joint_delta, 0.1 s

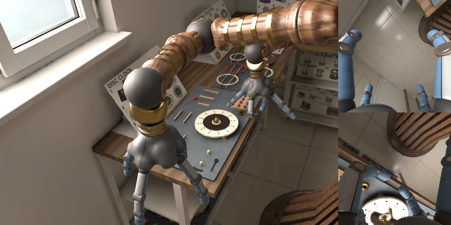R joints 60 49 -118 129 50 -98 -5, 368 -97 71, -14 5 -99, 15 99 3, 36, tips 0 -28 162, 145 0 159, 0 28 163, -146 0 158. L joints -18 74 88 124 -77 -101 -14, 445 550 291, 0 0 -100, 0 -100 0, 195, tips 0 110 179, 110 0 179, 0 -110 179, -110 0 179. Torso joints 435. Camera 141 940 867, 45 -67 -59, -87 -48 -11

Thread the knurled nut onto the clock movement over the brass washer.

R558501449528508497543501t500501500i502500499m500500500r500500500 L500500500500500501501500
